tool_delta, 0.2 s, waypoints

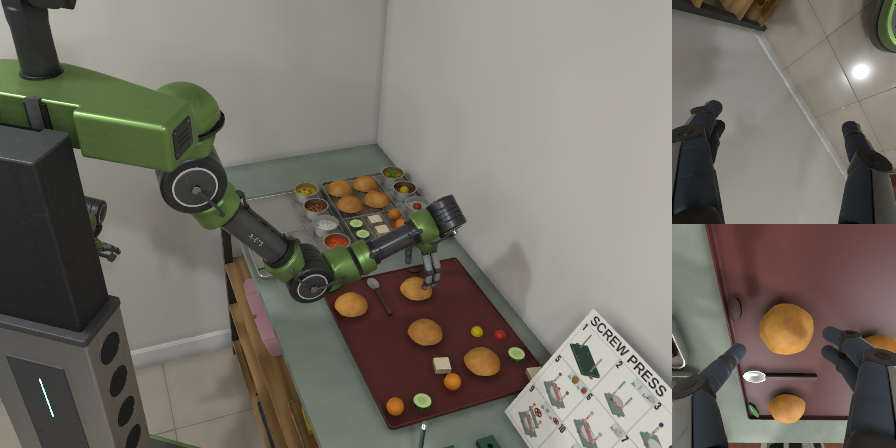R 241 1078 1263, 0 100 0, 43 0 -90, 84, tips 0 -52 146, 12 50 147, -12 50 147. L -658 1268 1459, 3 93 37, -35 36 -87, 126, tips 0 75 145, 12 -74 147, -12 -74 147. Base. Camera 2002, 2 59 80, 100 -3 0

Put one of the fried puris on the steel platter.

R501505500500500501501t500500500i500501500m500500500
